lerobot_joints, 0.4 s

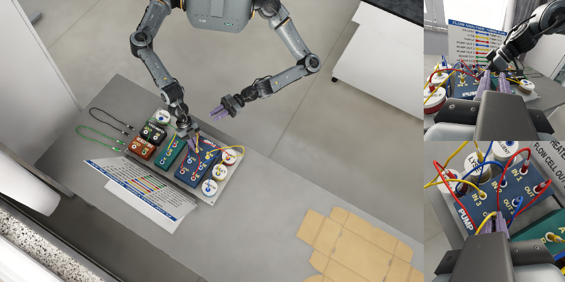R joints 93 15 -95 59 -52 4 93, 724 -15 838, 42 41 -81, 69 -72 0, 11. L joints 47 49 -61 113 0 -10 63, 602 53 925, 69 -72 0, -72 -69 0, 20. Torso joints 216. Base. Camera 1344 82 2249, -42 -2 -91, -13 99 4
{"right_j1.pos": 93.4, "right_j2.pos": 14.8, "right_j3.pos": -95.0, "right_j4.pos": 59.2, "right_j5.pos": -52.3, "right_j6.pos": 3.8, "right_j7.pos": 93.3, "right_grip.pos": 12, "left_j1.pos": 47.4, "left_j2.pos": 49.0, "left_j3.pos": -60.7, "left_j4.pos": 112.6, "left_j5.pos": -0.4, "left_j6.pos": -10.2, "left_j7.pos": 63.3, "left_grip.pos": 21, "t1.pos": 216.2, "forward.pos": 0.0, "left.pos": 0.0, "turn_left.pos": 0.0}

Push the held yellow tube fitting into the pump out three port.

{"right_j1.pos": 92.2, "right_j2.pos": 15.1, "right_j3.pos": -95.4, "right_j4.pos": 59.7, "right_j5.pos": -51.9, "right_j6.pos": 2.9, "right_j7.pos": 93.1, "right_grip.pos": 0, "left_j1.pos": 47.3, "left_j2.pos": 49.1, "left_j3.pos": -60.7, "left_j4.pos": 112.9, "left_j5.pos": -0.4, "left_j6.pos": -10.4, "left_j7.pos": 63.3, "left_grip.pos": 21, "t1.pos": 215.6, "forward.pos": 0.1, "left.pos": 0.0, "turn_left.pos": 0.0}
